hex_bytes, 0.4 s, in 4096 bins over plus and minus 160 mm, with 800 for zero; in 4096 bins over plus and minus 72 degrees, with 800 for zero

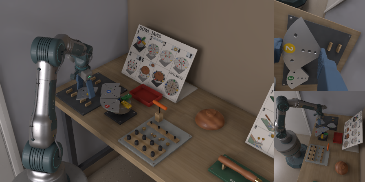R -301 1120 1580, -15 97 17, -68 -23 70, 84. Base. Camera 1202, 0 59 81, 100 1 0

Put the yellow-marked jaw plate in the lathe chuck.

6F350554D800800800306800800800
